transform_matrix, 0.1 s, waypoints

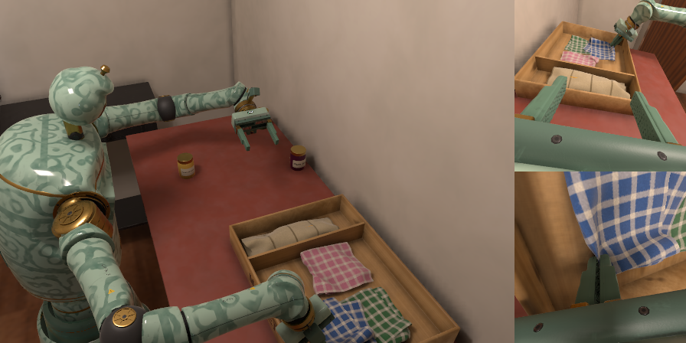R 547 -584 42, 40 -11 -91, 91 18 38, 2. L 621 -35 222, 0 -96 -28, -100 0 -1, 80. Base. Camera 239 -1020 906, 28 75 -60, 93 -35 -1
right matrix: -0.117 0.907 0.404 0.547 0.978 0.176 -0.112 -0.584 -0.173 0.382 -0.908 0.042; gripper: 0.002
left matrix: -0.013 -1.000 -0.001 0.621 -0.284 0.004 -0.959 -0.035 0.959 -0.012 -0.284 0.222; gripper: 0.080
base: 0.000 0.000 0.000

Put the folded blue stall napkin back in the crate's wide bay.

right matrix: -0.087 0.918 0.387 0.541 0.981 0.145 -0.125 -0.591 -0.171 0.369 -0.914 0.037; gripper: 0.003
left matrix: -0.011 -1.000 -0.003 0.622 -0.288 0.006 -0.958 -0.035 0.958 -0.009 -0.288 0.221
